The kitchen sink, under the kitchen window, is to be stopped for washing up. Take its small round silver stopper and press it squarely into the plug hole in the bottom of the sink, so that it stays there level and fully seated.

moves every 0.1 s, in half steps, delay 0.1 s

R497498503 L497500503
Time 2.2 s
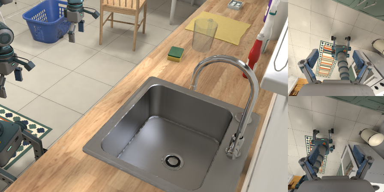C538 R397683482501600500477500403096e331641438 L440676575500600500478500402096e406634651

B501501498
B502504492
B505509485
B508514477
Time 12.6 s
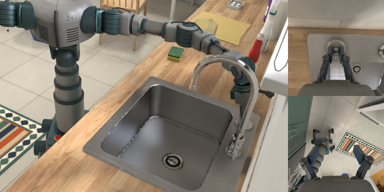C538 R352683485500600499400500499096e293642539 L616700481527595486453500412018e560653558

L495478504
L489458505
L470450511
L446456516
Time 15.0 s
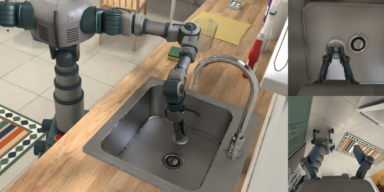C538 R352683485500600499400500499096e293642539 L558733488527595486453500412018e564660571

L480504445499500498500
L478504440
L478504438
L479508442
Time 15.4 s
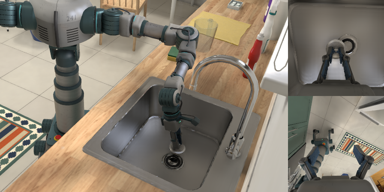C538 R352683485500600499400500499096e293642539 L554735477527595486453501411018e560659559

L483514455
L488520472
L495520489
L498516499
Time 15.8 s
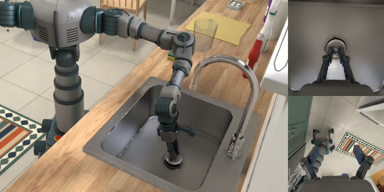C538 R352683485500600499400500499096e293642539 L551739466528595486453500411018e555660548

L498512501
L499510502
L499510502
L499508502
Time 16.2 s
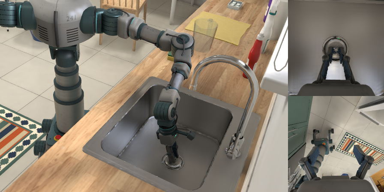C538 R352683485500600499400500499096e293642539 L551743466528595486453500412018e555662547

L499512502
L499516502
hold
hold
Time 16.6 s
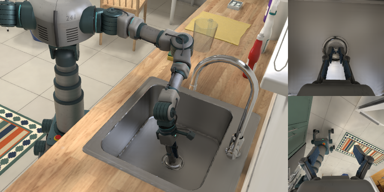C538 R351683486500600499400500499096e293642539 L551743466528595485453500411018e555662546

L501506502
L501498502501502502531
Le499494496
L499496502
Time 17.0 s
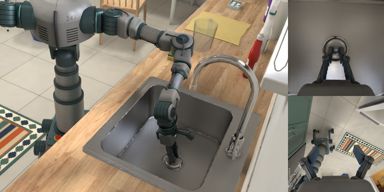C538 R351683485500600499400500499096e293642539 L551743466528595485453500412022e555662547

hold
hold
hold
L499494502500500500507
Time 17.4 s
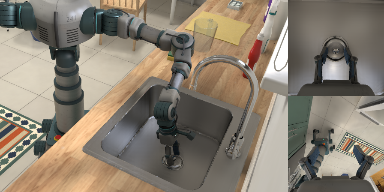C538 R352683485500600499400500499096e293642539 L551743466527595485453500412050e555661547

L497476503
L495452506500500500519
L490426515
L484410525500500500515
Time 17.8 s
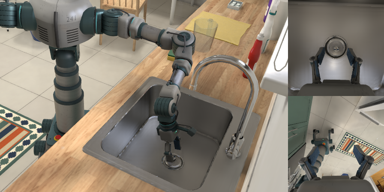C538 R352683485500600499400500499096e293642539 L550736467527595485453500412069e556660548

L482408539
L479412550500498500518e516478539
L476414555
L477416559502500499508
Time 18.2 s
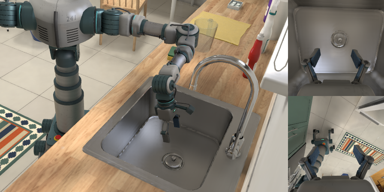C538 R352683485500600499400500499096e293642539 L546717475527595484453499412094e560655558

L476420559
L477420557
L481432549
L484448538
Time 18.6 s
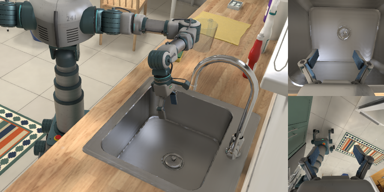C538 R352683485500600499400500499096e293642539 L541699488527595484453499412096e563654568

L489470520
L496488507
hold
hold
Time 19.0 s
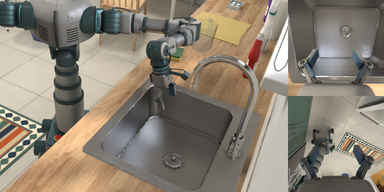C538 R352683485500600499400500499096e293642539 L540694492527595485453499412096e563654570

hold
hold
hold
L499498502
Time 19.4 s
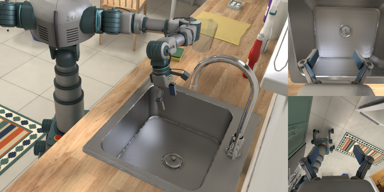C538 R352683485500600499400500499096e293642539 L540694491527595485453500412096e563654570

hold
hold
hold
hold
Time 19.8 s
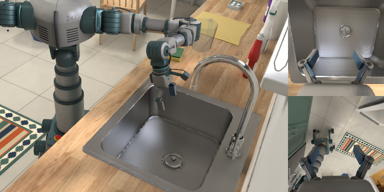C538 R352683485500600499400500499096e293642539 L540695492527595485453500412096e563654570

hold
hold
hold
hold
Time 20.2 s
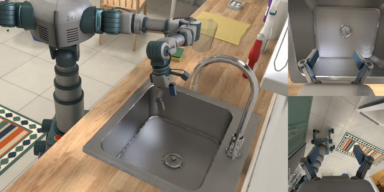C538 R352683485500600499400500499096e293642539 L540695492527595485453500412096e563654570

hold
hold
hold
hold
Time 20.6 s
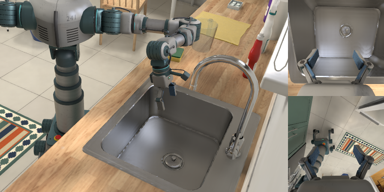C538 R352683485500600499400500499096e293642539 L540695492527595485453500412096e563654570

hold
hold
hold
hold
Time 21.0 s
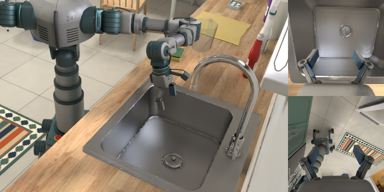C538 R352683485500600499400500499096e293642539 L540695492527595485453500412096e563654570

done
